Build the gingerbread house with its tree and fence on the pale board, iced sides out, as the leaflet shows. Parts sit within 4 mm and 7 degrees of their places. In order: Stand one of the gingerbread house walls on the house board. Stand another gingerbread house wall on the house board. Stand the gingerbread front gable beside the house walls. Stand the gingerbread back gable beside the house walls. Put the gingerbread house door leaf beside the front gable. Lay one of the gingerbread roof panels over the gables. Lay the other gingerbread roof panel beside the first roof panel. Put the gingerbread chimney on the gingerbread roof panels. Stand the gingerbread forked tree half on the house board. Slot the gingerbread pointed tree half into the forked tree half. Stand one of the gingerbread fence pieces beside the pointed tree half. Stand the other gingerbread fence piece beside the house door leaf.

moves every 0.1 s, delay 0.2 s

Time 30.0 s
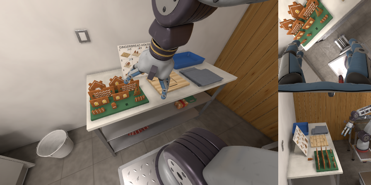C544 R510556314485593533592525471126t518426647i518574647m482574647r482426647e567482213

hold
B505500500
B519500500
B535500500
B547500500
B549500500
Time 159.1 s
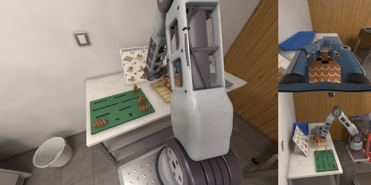C544 R579583393591512540541499409000t519493646i518505646m482515646r482484646e528491325

hold
hold
R500498501498500504500
R501496502495501507500
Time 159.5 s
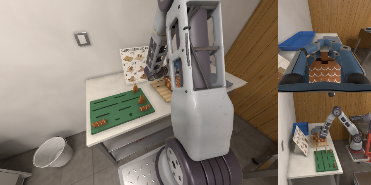C544 R579583392591512540541499409000t519493646i518505646m482515646r482484646e528491325

R501495502494501509500
R500497502494501509500
R500499501497500506500
R500503500499500503500
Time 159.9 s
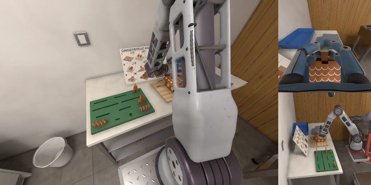C544 R579582393590521538540497408000t519493646i518505646m482515646r482484646e530487321

R500505500
R500504500
hold
hold
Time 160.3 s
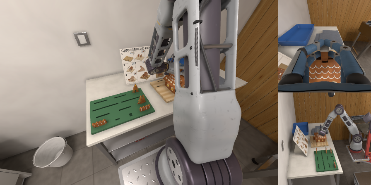C544 R579583393589527538540497408000t519493646i518505646m482515646r482484646e530486319

hold
R500502499
R500505499
R500506499
R500506500
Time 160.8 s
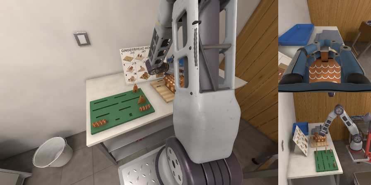C544 R579584393589527538540497408000t519493646i518505646m482515646r482484646e530486319

R500504500
hold
hold
hold
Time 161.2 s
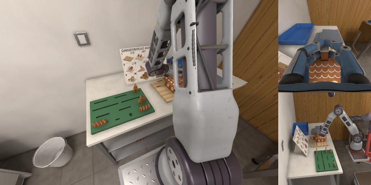C544 R579586393589527538540497408000t519493646i518505646m482515646r482484646e530487321

R499501499
R499502499
hold
hold
hold
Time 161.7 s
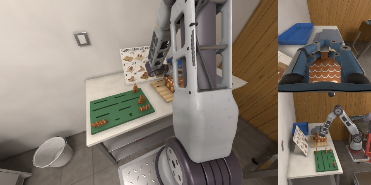C544 R579586393589527538540497408000t519493646i518505646m482515646r482484646e530488321

Rt500505497i500491495m500490496r500510496
Rt500496500i500502499m500498499r500503499
Rt500487501i500515501m500506500r500495500
Rt500484501i500519501m500508500r500493500
Rt500487501i500517502m500508501r500492501
